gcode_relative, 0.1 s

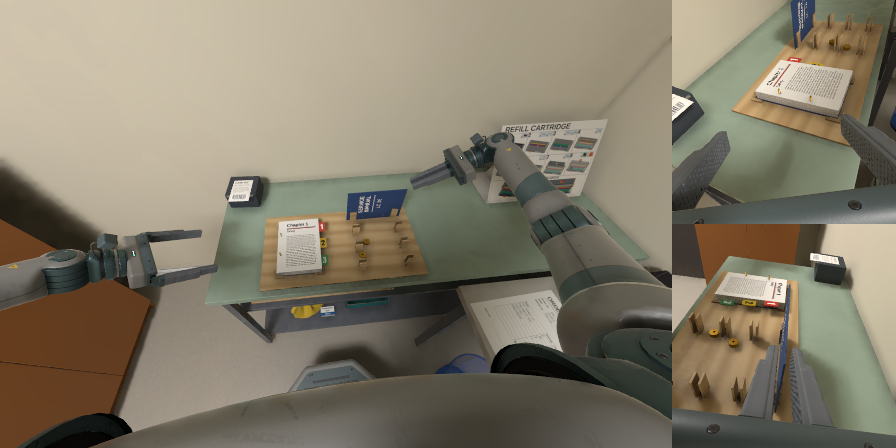R 674 -357 185, 4 88 -48, 100 -5 -1, 15. L 514 310 165, 40 -75 -53, -88 -47 0, 128. Base. Head -8 53. Camera 129 -10 737, 59 -8 -80, -14 -99 0

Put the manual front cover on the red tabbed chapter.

T1 G91 G1 X0.0 Y-0.5 Z-0.5
